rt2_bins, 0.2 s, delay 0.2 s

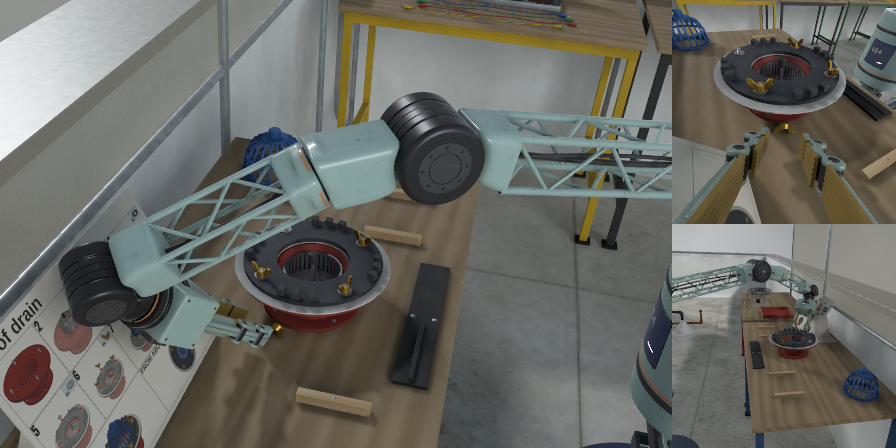R 848 316 59, -37 -66 -65, -86 52 -3, 50. Base. Camera 517 1267 931, 16 -82 -55, -97 -23 5

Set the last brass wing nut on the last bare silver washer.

0 128 128 127 128 128 128 183 128 128 128
